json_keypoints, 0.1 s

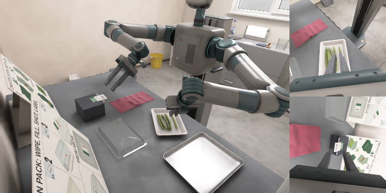R 688 4 124, 77 1 -64, 64 1 77, 45. L 504 306 62, -27 -50 -82, -88 48 0, 14. Base. Camera 1045 778 567, -52 -68 -51, -81 59 4
{"right": {"points": [596.2, 3.0, 200.7, 667.3, 3.9, 98.6, 709.3, 4.4, 148.8]}, "left": {"points": [537.1, 366.2, 160.5, 489.1, 313.9, 62.2, 519.3, 297.6, 62.1]}, "base": [0.0, 0.0, 0.000]}

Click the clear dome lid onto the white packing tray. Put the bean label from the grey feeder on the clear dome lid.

{"right": {"points": [596.5, 2.6, 200.6, 667.5, 3.6, 98.5, 709.5, 4.1, 148.7]}, "left": {"points": [585.9, 356.7, 185.3, 526.4, 305.7, 87.1, 595.8, 279.2, 87.0]}}
